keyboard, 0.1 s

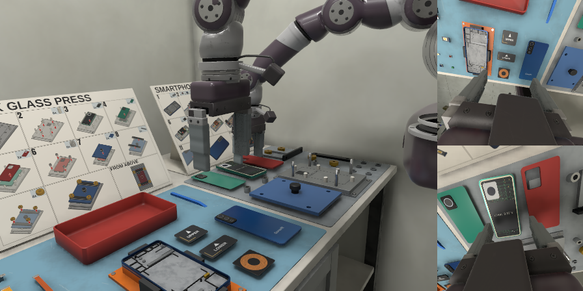R 79 267 892, -3 100 3, 72 0 69, 80. L 2 147 504, -1 100 1, 65 0 76, 94. Base. Camera 322, -1 25 97, 100 4 0

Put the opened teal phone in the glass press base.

R> a5 f3 w1
